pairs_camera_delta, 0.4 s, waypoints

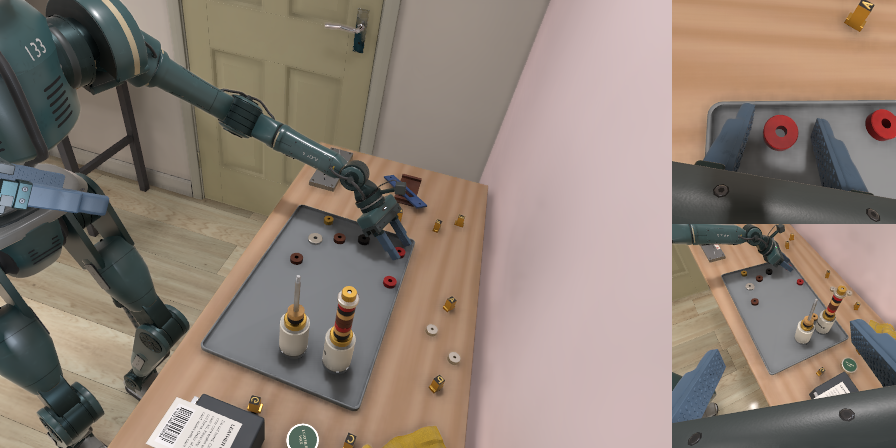R -296 -36 495, 59 12 80, 76 26 -60, 110. L 155 58 1071, 54 83 17, -56 50 -66, 51. Base. Camera 758, 10 -75 -66

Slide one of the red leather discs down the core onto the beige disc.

R: position x=+0 y=+0 z=+0 | L: position x=-2 y=+4 z=+4
